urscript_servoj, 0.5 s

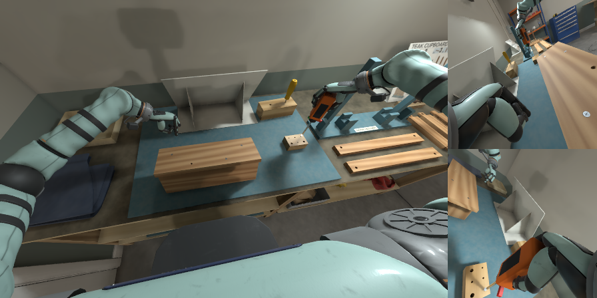R joints 32 91 -30 86 143 -67 -25, 471 -450 225, -1 13 -99, 78 62 7, 34, tips 1 14 102, 17 58 105, 7 61 107. L joints 57 46 -49 83 123 -74 -8, 504 100 143, -23 -19 -95, -38 92 -9, 0, tips 18 -37 68, 14 -40 104, 5 -36 63. Torso joints 298. Base. Head -10 52. Camera 104 -15 595, 55 -11 -83, -17 -98 1
servoj([0.5580, 1.5903, -0.5306, 1.4938, 2.5017, -1.1715, -0.4341]) # right
rq_move(148) # right
set_thumb([0.001, 0.014, 0.102]) # right
set_index([0.017, 0.058, 0.105]) # right
set_middle([0.007, 0.061, 0.107]) # right
servoj([0.9954, 0.7968, -0.8501, 1.4461, 2.1432, -1.2871, -0.1480]) # left
rq_move(255) # left
set_thumb([0.018, -0.037, 0.068]) # left
set_index([0.014, -0.040, 0.104]) # left
set_middle([0.005, -0.036, 0.063]) # left
set_torso([0.298])
set_base([0.000, 0.000, 0.0000])
set_head([-0.1759, 0.9081])

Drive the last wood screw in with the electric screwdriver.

servoj([0.5488, 1.5788, -0.5324, 1.4916, 2.4887, -1.1584, -0.4445]) # right
rq_move(195) # right
set_thumb([0.013, 0.059, 0.083]) # right
set_index([0.017, 0.029, 0.091]) # right
set_middle([0.004, 0.036, 0.097]) # right
servoj([0.9954, 0.7961, -0.8502, 1.4448, 2.1434, -1.2873, -0.1487]) # left
set_index([0.014, -0.040, 0.105]) # left
set_base([0.000, 0.000, 0.0002])
set_head([-0.1732, 0.9071])
